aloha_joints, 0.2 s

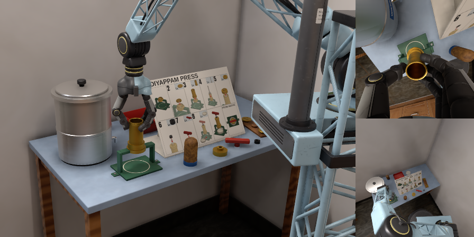R joints -84 47 -36 104 40 43 117, 408 560 179, -1 -1 -100, 0 -100 1, 43, tips 0 -31 176, 30 21 176, 0 36 179, -30 18 175. Torso joints 562. Camera -955 686 768, 90 -18 -38, -19 -98 3
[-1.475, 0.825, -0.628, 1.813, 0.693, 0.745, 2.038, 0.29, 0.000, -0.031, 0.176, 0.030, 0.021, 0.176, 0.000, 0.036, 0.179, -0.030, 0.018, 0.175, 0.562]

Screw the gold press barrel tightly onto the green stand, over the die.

[-1.490, 0.832, -0.657, 1.815, 0.726, 0.750, 2.148, 0.19, 0.000, -0.012, 0.170, 0.030, 0.019, 0.176, 0.000, 0.017, 0.175, -0.030, 0.018, 0.176, 0.562]
